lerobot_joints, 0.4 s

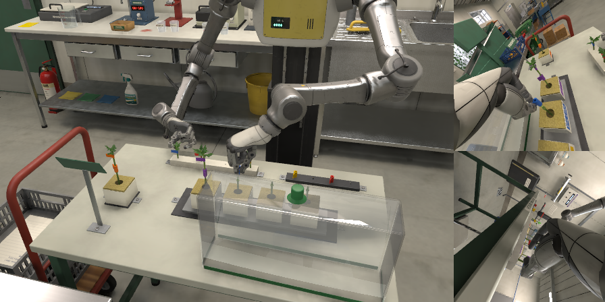R joints -24 30 -5 80 -41 59 -31, 402 -361 39, 98 17 -14, -17 98 5, 10, tips 17 32 122, 18 69 123, 6 47 80, -11 43 71. L joints 56 27 -65 90 59 -46 5, 661 -71 166, 4 -10 -99, -42 90 -10, 0, tips 17 -42 134, 18 -56 136, 7 -48 68, -11 -47 60. Torso joints 858. Base. Camera 1500 142 776, -81 -24 -54, -27 96 -3
{"right_j1.pos": -24.2, "right_j2.pos": 30.1, "right_j3.pos": -5.0, "right_j4.pos": 80.2, "right_j5.pos": -40.7, "right_j6.pos": 59.4, "right_j7.pos": -30.5, "right_grip.pos": 9, "right_thumb_x.pos": 16.6, "right_thumb_y.pos": 32.1, "right_thumb_z.pos": 122.4, "right_index_x.pos": 18.0, "right_index_y.pos": 69.3, "right_index_z.pos": 123.4, "right_middle_x.pos": 6.3, "right_middle_y.pos": 46.5, "right_middle_z.pos": 80.1, "right_ring_x.pos": -10.7, "right_ring_y.pos": 43.3, "right_ring_z.pos": 71.1, "left_j1.pos": 56.3, "left_j2.pos": 26.8, "left_j3.pos": -65.2, "left_j4.pos": 89.9, "left_j5.pos": 58.5, "left_j6.pos": -46.3, "left_j7.pos": 5.4, "left_grip.pos": 0, "left_thumb_x.pos": 17.1, "left_thumb_y.pos": -41.7, "left_thumb_z.pos": 133.9, "left_index_x.pos": 18.4, "left_index_y.pos": -55.7, "left_index_z.pos": 135.8, "left_middle_x.pos": 7.2, "left_middle_y.pos": -48.4, "left_middle_z.pos": 67.9, "left_ring_x.pos": -10.8, "left_ring_y.pos": -47.0, "left_ring_z.pos": 60.1, "t1.pos": 858.3, "forward.pos": 0.0, "left.pos": 0.0, "turn_left.pos": 0.0}

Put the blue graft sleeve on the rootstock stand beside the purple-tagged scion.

{"right_j1.pos": -24.2, "right_j2.pos": 30.1, "right_j3.pos": -5.0, "right_j4.pos": 80.2, "right_j5.pos": -40.7, "right_j6.pos": 59.5, "right_j7.pos": -30.5, "right_grip.pos": 9, "right_thumb_x.pos": 16.7, "right_thumb_y.pos": 32.0, "right_thumb_z.pos": 122.4, "right_index_x.pos": 18.5, "right_index_y.pos": 68.5, "right_index_z.pos": 123.3, "right_middle_x.pos": 6.2, "right_middle_y.pos": 46.7, "right_middle_z.pos": 80.4, "right_ring_x.pos": -10.7, "right_ring_y.pos": 43.8, "right_ring_z.pos": 70.6, "left_j1.pos": 55.9, "left_j2.pos": 25.9, "left_j3.pos": -65.5, "left_j4.pos": 88.4, "left_j5.pos": 57.7, "left_j6.pos": -45.4, "left_j7.pos": 4.8, "left_grip.pos": 0, "left_thumb_x.pos": 18.0, "left_thumb_y.pos": -51.9, "left_thumb_z.pos": 130.2, "left_index_x.pos": 19.9, "left_index_y.pos": -43.9, "left_index_z.pos": 130.8, "left_middle_x.pos": 7.2, "left_middle_y.pos": -48.4, "left_middle_z.pos": 68.5, "left_ring_x.pos": -10.8, "left_ring_y.pos": -47.1, "left_ring_z.pos": 60.2, "t1.pos": 858.3, "forward.pos": 0.1, "left.pos": -0.1, "turn_left.pos": 0.0}
